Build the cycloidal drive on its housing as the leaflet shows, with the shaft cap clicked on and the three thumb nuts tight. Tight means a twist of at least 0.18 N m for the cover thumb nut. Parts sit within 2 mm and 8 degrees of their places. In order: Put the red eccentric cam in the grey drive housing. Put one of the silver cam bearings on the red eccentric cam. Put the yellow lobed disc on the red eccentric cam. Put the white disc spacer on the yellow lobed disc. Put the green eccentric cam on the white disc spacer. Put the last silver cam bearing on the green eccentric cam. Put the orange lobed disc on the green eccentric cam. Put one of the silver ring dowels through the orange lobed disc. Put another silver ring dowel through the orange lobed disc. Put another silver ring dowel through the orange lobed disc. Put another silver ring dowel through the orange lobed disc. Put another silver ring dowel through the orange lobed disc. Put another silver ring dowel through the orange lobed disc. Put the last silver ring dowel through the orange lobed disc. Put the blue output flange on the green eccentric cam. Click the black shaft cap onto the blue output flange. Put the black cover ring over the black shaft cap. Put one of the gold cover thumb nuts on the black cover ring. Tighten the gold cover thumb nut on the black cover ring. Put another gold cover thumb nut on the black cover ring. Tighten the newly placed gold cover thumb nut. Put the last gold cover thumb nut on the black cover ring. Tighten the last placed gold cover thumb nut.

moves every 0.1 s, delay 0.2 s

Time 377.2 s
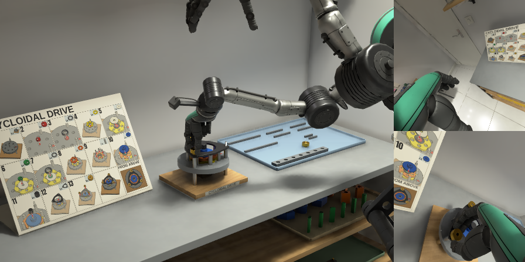C519 R499654662500600500451500587022t513527624i524564625m506564625r489543556l478542551e591627673 L513545552500600500600500502096t515512623i521394624m504394625r487393622l472396602e576562516

R500500500501442500500t501499500i500503500r500499502l500500502
R500500500500443499500m500502500r500498506l501498505
R500499501499443499500t502500500r500498504l500499503
R500499501499443500500r501497504l501498505
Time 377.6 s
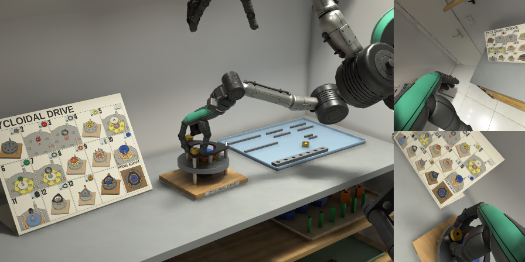C519 R500654662500600501402500521028t513525624i524568625m506568625r490542557l478542552e600626691 L513545552500600500600500502096t515512623i521394624m504394625r487393622l472396602e576562516

R499499502499443500500r500499505l500499504
R499500502499443500500
R498499501499444500500
R498499499499444500500r500500502l501500501
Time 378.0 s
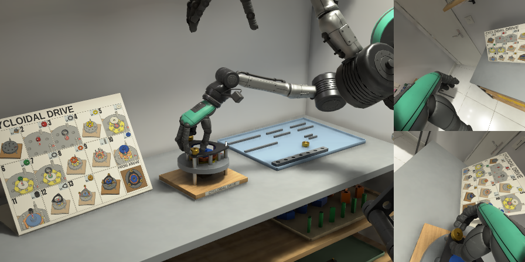C519 R500654662501600501419501442029t515525624i524569625m506569625r490540563l478539558e596618697 L513545553500600500600500502096t515512623i521394624m504394625r487393622l472396602e576562516

R499499499499447500500r500500501
R500498499499466500500
R500498499499487500500
R501499500
